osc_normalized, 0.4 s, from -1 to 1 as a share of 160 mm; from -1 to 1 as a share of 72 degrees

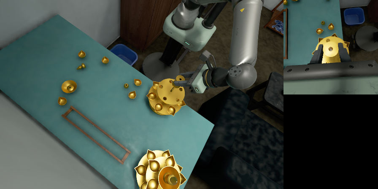R 589 207 294, -1 -58 -81, -100 0 1, 37. Camera 968 187 808, -39 -12 -91, -58 80 15

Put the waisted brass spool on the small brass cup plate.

[0.003, -0.001, -0.273, 0.000, 0.000, 0.000, 0.50]
